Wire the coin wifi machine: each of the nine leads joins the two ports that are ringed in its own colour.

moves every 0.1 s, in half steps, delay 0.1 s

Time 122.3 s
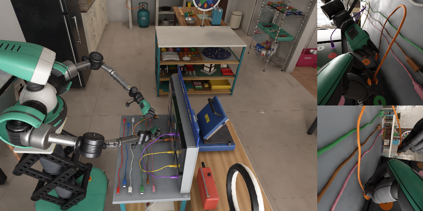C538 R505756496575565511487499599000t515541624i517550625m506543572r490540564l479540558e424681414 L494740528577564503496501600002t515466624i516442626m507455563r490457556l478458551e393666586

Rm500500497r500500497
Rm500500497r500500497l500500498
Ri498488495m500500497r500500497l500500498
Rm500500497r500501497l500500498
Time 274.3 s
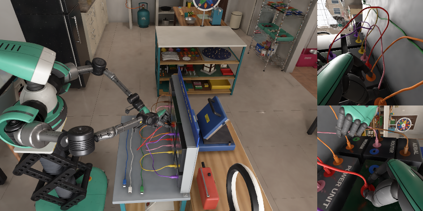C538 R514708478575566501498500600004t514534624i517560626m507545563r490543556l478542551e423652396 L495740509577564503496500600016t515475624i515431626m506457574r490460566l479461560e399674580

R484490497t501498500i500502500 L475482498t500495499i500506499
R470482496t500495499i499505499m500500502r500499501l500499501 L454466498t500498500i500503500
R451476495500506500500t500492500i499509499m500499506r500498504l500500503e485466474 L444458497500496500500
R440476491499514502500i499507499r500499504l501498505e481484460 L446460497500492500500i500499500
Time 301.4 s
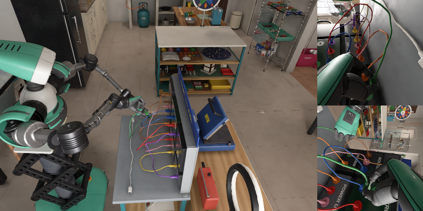C538 R484694491575565492511500599003t517535624i515561626m506545562r490543556l478542551e420642393 L486745535577563504491505599003t515466624i515440626m507455563r490457556l478458551e387668590

R588498514502476501500 L566498503499508502500t501483494i503519493m500499499
R577500508503482499500 L567496501t501485495i503517494
R562500503501490498500 L557496500500500500500
R546502500501496498500 L544498500
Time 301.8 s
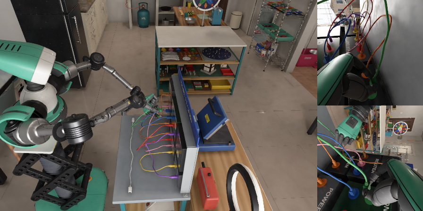C538 R501693495575565504495499600003t517535624i515561626m506545562r490543556l478542551e422640401 L500745536577564499497505600004t515467624i515440626m507454562r490457556l478458551e399667582

R525502500 L523498501
Rt500521492i504479491 L506500500
Rt498513496i502486495
Rt499513496
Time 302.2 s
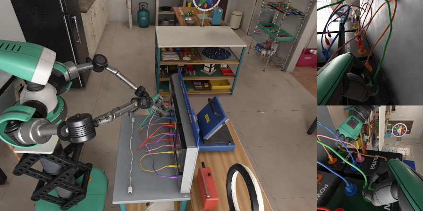C538 R506694495576565505494499600003t516535624i516561626m506545562r490543556l478542551e423642403 L504745536577564499497505600004t515467624i516440626m507454562r490457556l478458551e401667579

hold
hold
hold
hold
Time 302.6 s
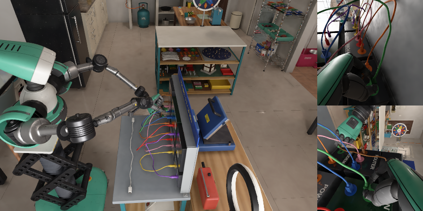C538 R506694495576565505494499600004t515534625i515561626m506545562r490543556l478542551e423642403 L504745536577564500497505600004t515467624i516440626m507454562r490457556l478458551e401667580

hold
L500498500
hold
R502500501 L504500499
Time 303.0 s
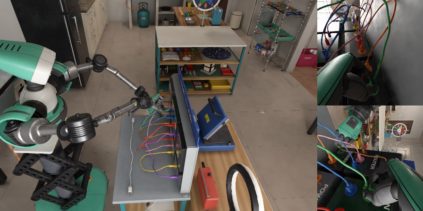C538 R506694495576565505494499600004t515534625i515561626m506545562r490543556l478542551e423642403 L504745536577564500497505600004t515467624i516440626m507454562r490457556l478458551e401667580

R508498502501504498500 L513500498497502503500
R511498504 L518500497496502505500
R514498502 L511498497
R513500500 L504498499
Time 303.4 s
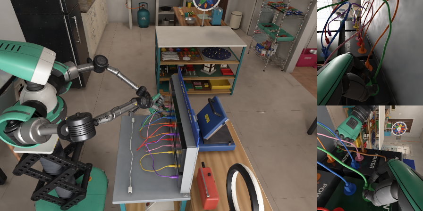C538 R508693495576564504496499600004t515534625i515561626m506545562r490543556l478542551e424643404 L507745536576565498497506600004t515467624i516440626m507454562r490457556l478458551e403668577

R509500499 L504498499
R506498500 L506498500
R508498501 L508498501
R508500501500502500500 L508498501
